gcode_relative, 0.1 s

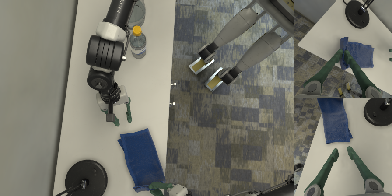R 795 -85 77, 21 48 -85, 92 -39 0, 32. L 869 187 71, 39 -43 -81, -39 -88 28, 4. Camera 741 -12 859, -9 -10 -99, -76 65 1

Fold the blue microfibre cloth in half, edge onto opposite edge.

T1 G91 G1 X6.1 Y5.4 Z-4.1 A0.2 B-0.2 C-1.3 S29.2
T2 G91 G1 X-2.7 Y-6.8 Z4.8 A0.4 B-0.7 C0.0 S2.6
